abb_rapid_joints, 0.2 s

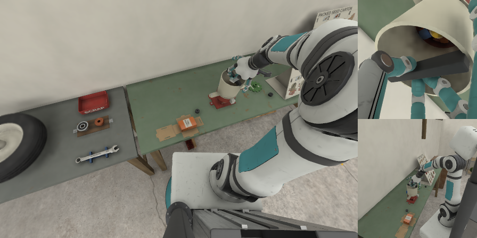R joints 19 1 122 28 39 -148, 553 -91 1064, 44 16 -89, -35 94 0, 14, tips 0 -16 146, 90 -29 145, 8 12 147, -7 13 146, -90 -29 144. Torso joints 653. Base. Camera 7 187 1581, 48 1 -88, 2 -100 0
MoveAbsJ [19.0,0.6,121.9,28.1,38.6,-148.5], vmax, fine, tool0;
g_MoveTo 14.1;
Set_thumb [0.0,-16.0,146.2];
Set_index [89.5,-29.4,145.1];
Set_middle [7.9,12.3,146.5];
Set_ring [-7.5,12.5,145.6];
Set_little [-89.6,-29.0,144.5];
Set_torso [652.6];
Set_base [0.0,0.0,0.0];

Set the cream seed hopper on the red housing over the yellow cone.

MoveAbsJ [19.6,-1.9,121.2,26.5,41.4,-146.4], vmax, fine, tool0;
g_MoveTo 28.2;
Set_thumb [0.0,-24.6,145.6];
Set_index [100.1,-32.3,139.1];
Set_middle [14.4,20.3,145.5];
Set_ring [-14.5,20.0,145.1];
Set_little [-101.1,-33.0,138.0];
